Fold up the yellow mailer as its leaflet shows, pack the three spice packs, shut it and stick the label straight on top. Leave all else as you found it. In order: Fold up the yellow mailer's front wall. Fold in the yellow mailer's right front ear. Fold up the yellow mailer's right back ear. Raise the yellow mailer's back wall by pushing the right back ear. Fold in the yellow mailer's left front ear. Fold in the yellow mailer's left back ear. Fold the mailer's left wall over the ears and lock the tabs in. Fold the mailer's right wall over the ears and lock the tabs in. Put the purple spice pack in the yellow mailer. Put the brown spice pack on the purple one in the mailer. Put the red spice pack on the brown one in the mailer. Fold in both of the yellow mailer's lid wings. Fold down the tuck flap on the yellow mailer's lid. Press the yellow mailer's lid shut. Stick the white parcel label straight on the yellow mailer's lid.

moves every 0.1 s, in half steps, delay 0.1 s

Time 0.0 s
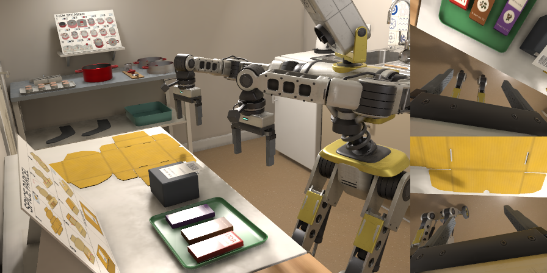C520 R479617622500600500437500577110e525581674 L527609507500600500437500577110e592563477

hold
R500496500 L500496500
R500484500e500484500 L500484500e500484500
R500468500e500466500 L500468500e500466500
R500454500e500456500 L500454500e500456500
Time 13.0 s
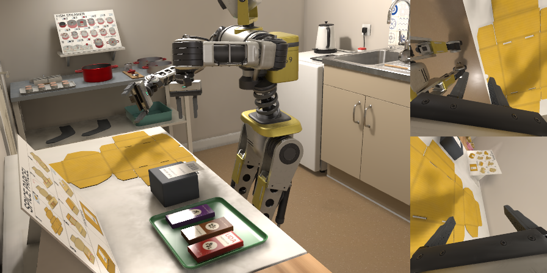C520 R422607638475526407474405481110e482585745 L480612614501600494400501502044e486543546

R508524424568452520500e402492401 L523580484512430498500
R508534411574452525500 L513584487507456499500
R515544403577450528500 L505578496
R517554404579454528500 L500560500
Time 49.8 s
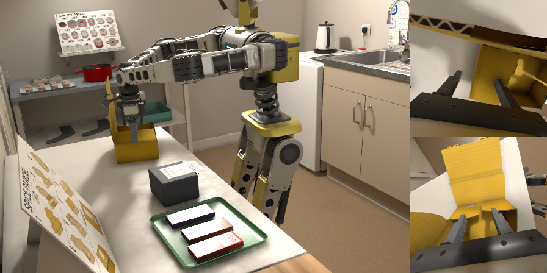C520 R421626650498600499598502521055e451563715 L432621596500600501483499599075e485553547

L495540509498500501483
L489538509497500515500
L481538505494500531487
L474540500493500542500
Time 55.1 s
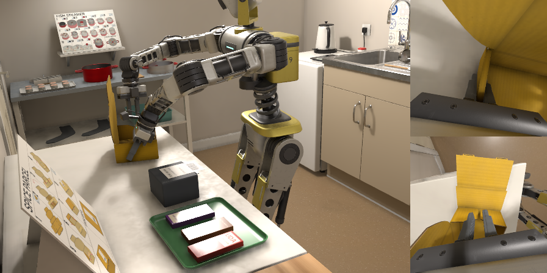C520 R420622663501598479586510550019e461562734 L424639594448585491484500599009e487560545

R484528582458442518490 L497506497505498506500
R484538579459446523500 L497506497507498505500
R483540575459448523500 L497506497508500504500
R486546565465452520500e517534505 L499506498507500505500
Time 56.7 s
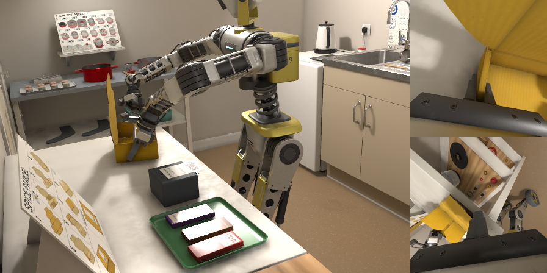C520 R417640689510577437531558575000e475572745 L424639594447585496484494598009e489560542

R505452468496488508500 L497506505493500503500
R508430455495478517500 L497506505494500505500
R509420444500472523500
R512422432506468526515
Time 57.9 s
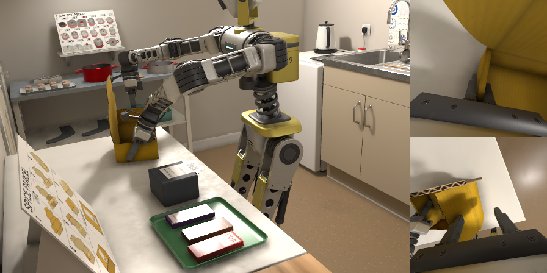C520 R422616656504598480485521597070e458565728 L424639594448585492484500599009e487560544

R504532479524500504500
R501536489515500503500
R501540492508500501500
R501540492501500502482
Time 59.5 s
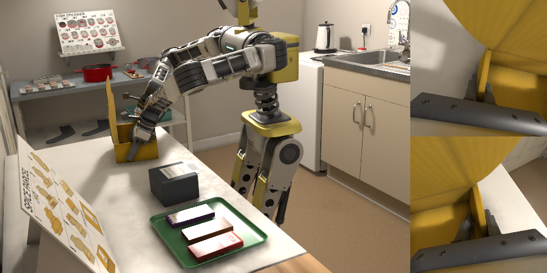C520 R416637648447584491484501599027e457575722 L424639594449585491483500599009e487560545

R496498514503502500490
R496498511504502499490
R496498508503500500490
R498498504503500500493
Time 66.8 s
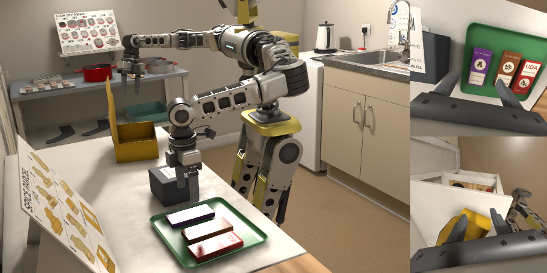C520 R415602684490596474571525566051e473558747 L483625491501600500542499409082e551555508

L503566500
L503552500498500501495
L500536500
L500518500500500500495
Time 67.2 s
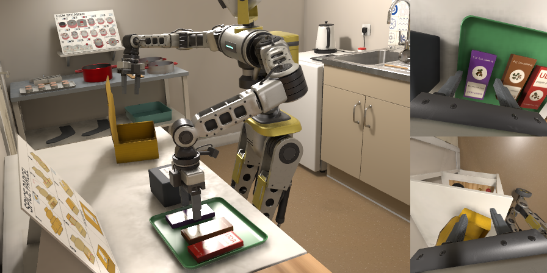C520 R415602684490596475571525566051e473558747 L484638491500600500542500409072e550558508

hold
L503500495500498500497
L504498489
L506498488
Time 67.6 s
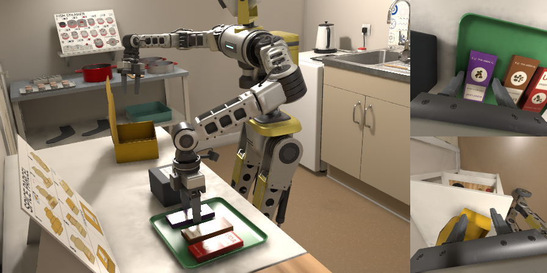C520 R415602684490596475571525566051e473558747 L484639490500600500542500409064e549559508

L506500488
L504506492
L502510496
L500510500
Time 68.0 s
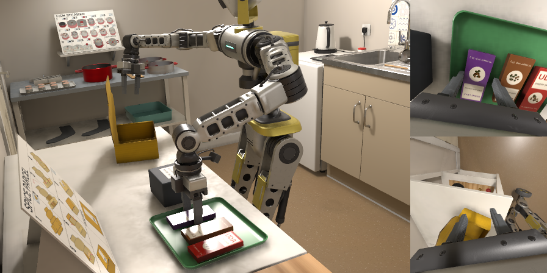C520 R415602684490596475571525566051e473558747 L485640488500600500542500409064e549559508

L500508500
hold
hold
L500500500500500500495
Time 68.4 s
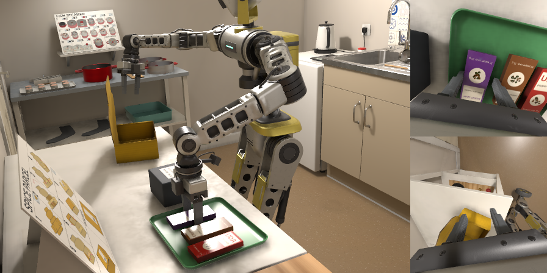C520 R415602684490596475571525566051e473558747 L485641488500600500542500409064e549560508

hold
L500500500500500500495
hold
L500500500500500500495
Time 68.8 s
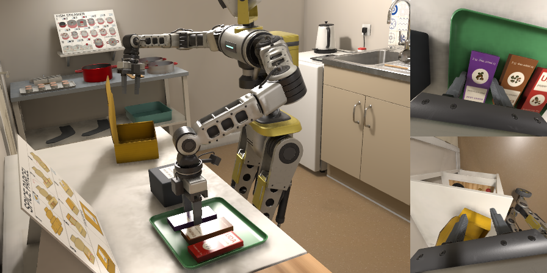C520 R415602684490596475571525566051e473558747 L485641488500600500542500409054e549560508

hold
L500500500500500500495
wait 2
L500492500
L500484500
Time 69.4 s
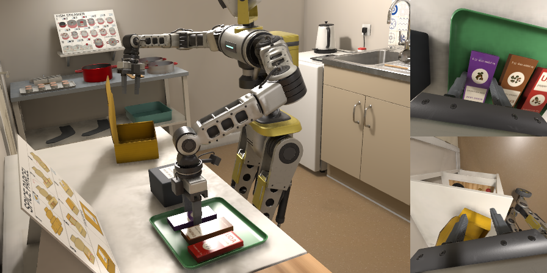C520 R415602684490596475571525566051e473558747 L485641488500600500542500409051e549560508

L500472500
L500466500
L500476500
hold
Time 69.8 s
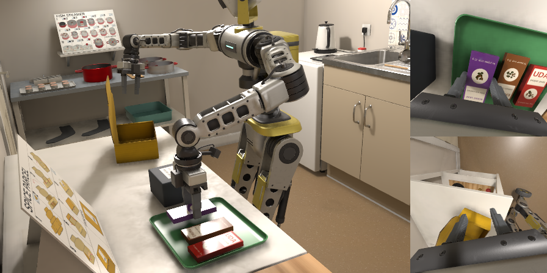C520 R415602684490596475571525566051e473558747 L485635488500600500542500409051e550558508

hold
hold
L498470501
L496436508500504500500
L482414538500522500500
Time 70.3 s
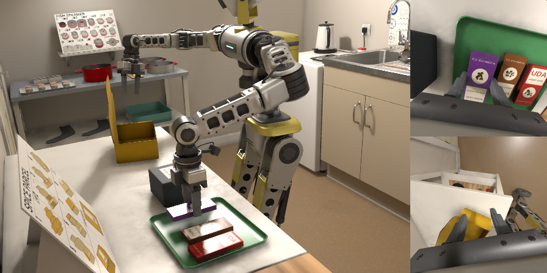C520 R415602684490596475571525566051e473558747 L485633488500600500542500409051e551557508

L463410576500542500500
L449422603500556500500
L442442619502564499500
L436466628502568499500
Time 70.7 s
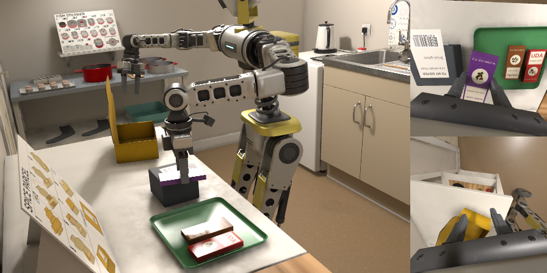C520 R415602684490596475571525566051e473558747 L478614502499600499517499401051e550555508

L433484631502570499500e421496507
L435496632500572500500e412500515
L435502632500572500500e405504523
L435506632502572499500
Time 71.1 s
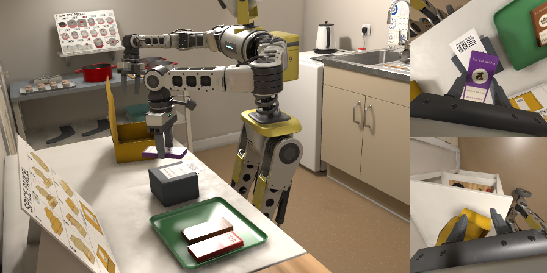C520 R415602684490596475571525566051e473558747 L464610531500600499465499406051e534554510

L435504632501572502500
L435506632501570502500
L437506633500568500500
L441510635500556500500
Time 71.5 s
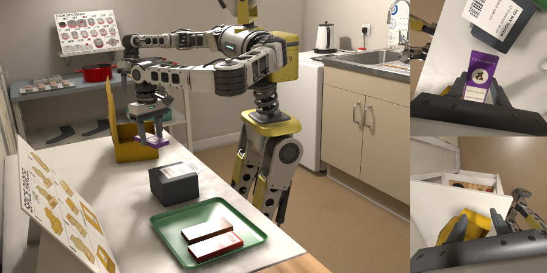C520 R415602684490596475571525566051e473558747 L451611559500600500422500438051e511556520

L446514636501542502500
L452518639501530502500
L456518640501522502500
L458520639501518502500
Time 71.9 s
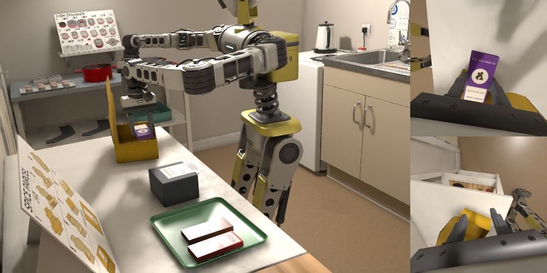C520 R415602684490596475571525566051e473558747 L440614589500600500405500468051e491558539

L458520636501516502500
L465518616501514502500
L473514588501510502500
L485508548
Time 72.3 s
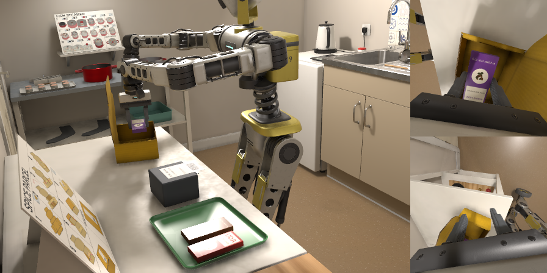C520 R415602684490596475571525566051e473558747 L432618618501600500402501481051e479560564

L494502515
L499500498500500500500
hold
hold
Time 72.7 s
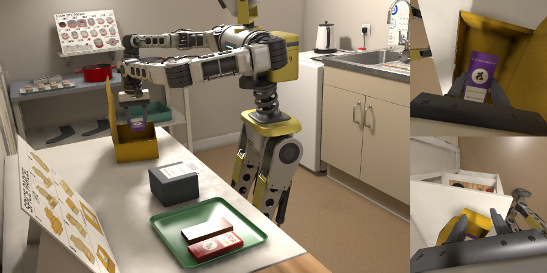C520 R415602684490596475571525566051e473558747 L430619624500600500401500483051e478561570

L500530500500500500490
L499564498
L500586500
L500586500
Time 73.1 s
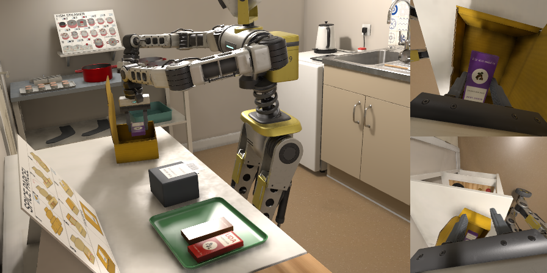C520 R415602684490596475571525566051e473558747 L430625624500600500401500484050e478564571

L500570500
L500546500
L500522500
L500506500500500500514
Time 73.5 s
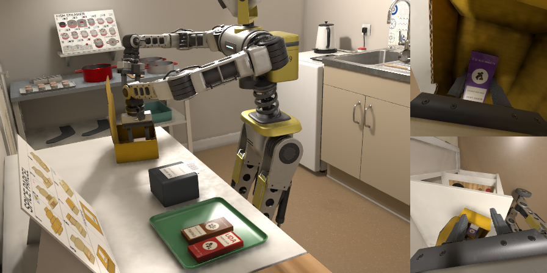C520 R415602684490596475571525566051e473558747 L430640624500600500401500484050e480571574

hold
hold
hold
L500494500
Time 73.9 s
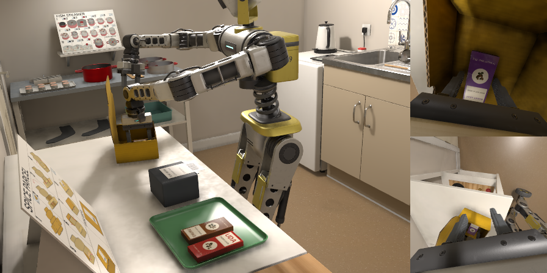C520 R415602684490596475571525566051e473558747 L430641624500600500401500484064e480572574

L500464500
L500428497
L503398482498498501503
L511390460500494500509
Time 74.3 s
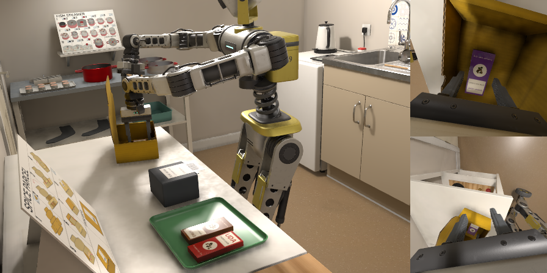C520 R415602684490596474571525566051e473558747 L430631624500600500401500484064e479568572

L524418419500490500500
L535456381500486500507
L539478363502482499500
L540480362500482497506
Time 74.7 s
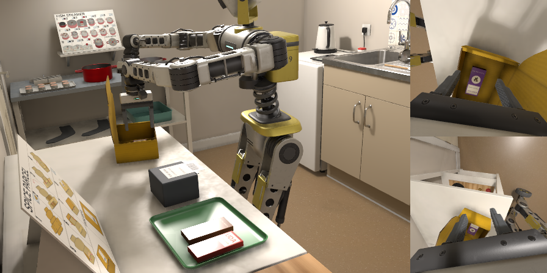C520 R415602684490596474571525566051e473558747 L435616604499600500403499476080e483559554

L542482364499480498500
L544482364499476498500
L552488363500466497500
L558492368502454499500
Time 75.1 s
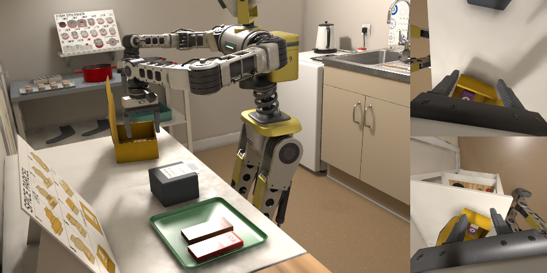C520 R415602684490596474571525566051e473558747 L444611575499600500409499460086e497557531

L564498372500446500500
L566498375499442498500
L566496375499442498500
L566496375499442498500e604484463
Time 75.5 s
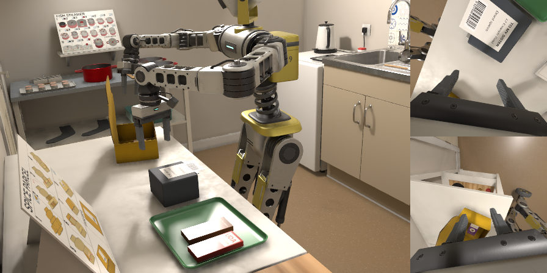C520 R415602684490596474571525566051e473558747 L457610547499600500432500427086e519556515

L566498372499440498500
L565498373500440500500
L565498373500442500500
L565498373500442500500
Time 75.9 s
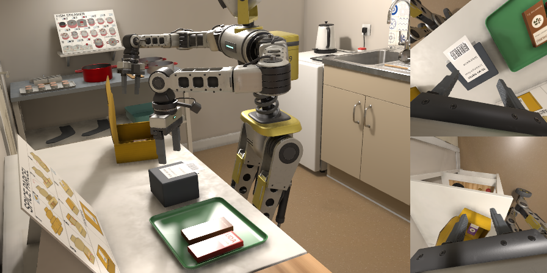C520 R415602684490596474571525566051e473557747 L471610519499600500471500404086e541554509

L566506375499442498500
L566520378499444498500
L561538381500446500500
L558552387500448500500
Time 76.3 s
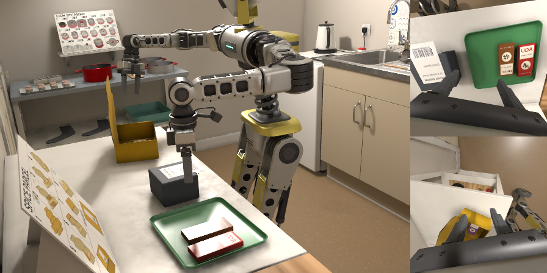C520 R415602684490596474571525566051e473557747 L485613492500600500513500401086e554554508

L549550404499456498500
L538540429497466500500
L520522461498482501500
L507508487
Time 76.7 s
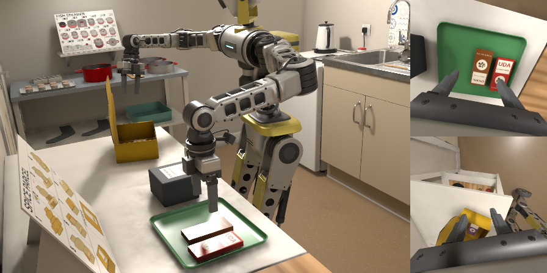C520 R415602684490596475571525566051e473557747 L495622473500600500542500409086e557555508

hold
L498500501499500498500
hold
hold
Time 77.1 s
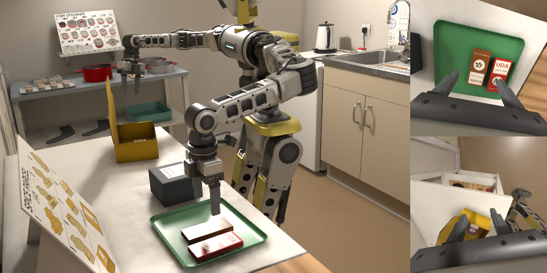C520 R415602684490596475571525566051e473557747 L495622473500600500543500410086e557555508

L497526503500500500495
L497554503
L497570503500500500495
L498572501
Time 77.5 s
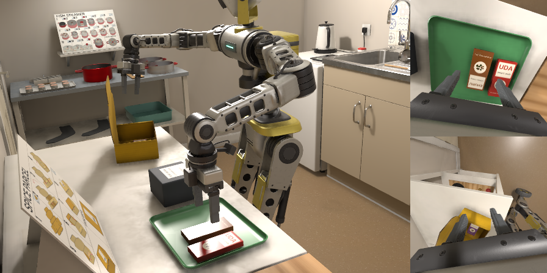C520 R415602684490596475571525566051e473557747 L494630473500600500543500410076e555556508

L498558501500502500495
L500538500
L500520500500500500495
hold
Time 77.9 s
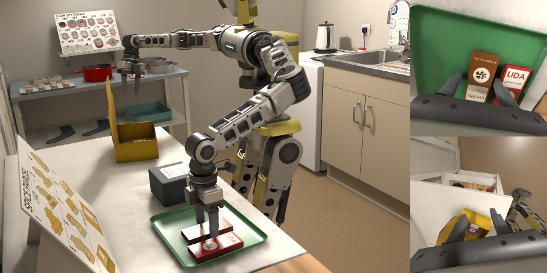C520 R415602684490596475571525566051e473557747 L494641473501600500542500409066e552560508

L500500500498500501495
hold
L500500500500500500495
hold
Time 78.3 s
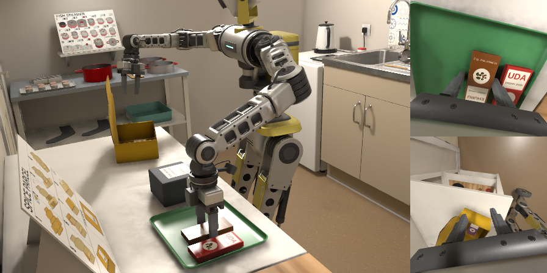C520 R415602684490596475571525566051e473557747 L494641473500600499543499409056e552560508

L500498500500500500495
hold
L500500500500500500495
L500500500
L500500500500500500495
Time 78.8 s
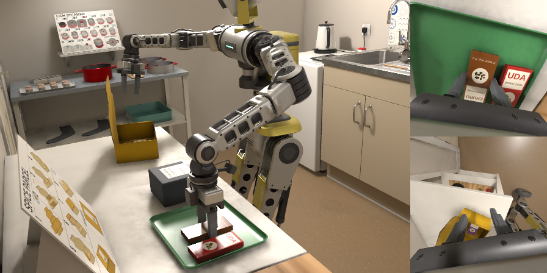C520 R415602684490596475571525566051e473557747 L494641473500600500543500410051e552560508

L500494500
L500470500
L500440503500502500500
L491406518500508500500
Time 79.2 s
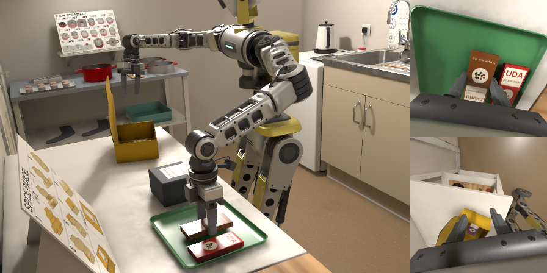C520 R415602684490596475571525566051e473557747 L494637473500600499542499409051e553559508

L480388539502518499500
L462402571502532499500
L448428598502546499500e493484498
L439450616500554500500e476490496
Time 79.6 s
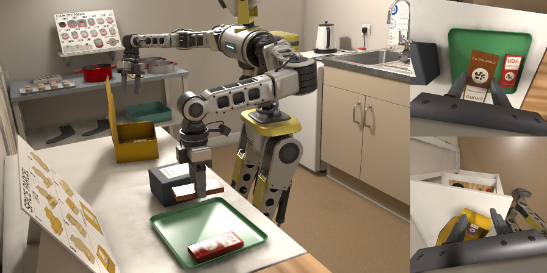C520 R415602684490596475571525566051e473557747 L489616485500600499526500403051e557555508

L436464624500556500500e462496497
L437482625502558499500e448502499
L435496627502558499500e434504501
L434502625503558500500e423506506
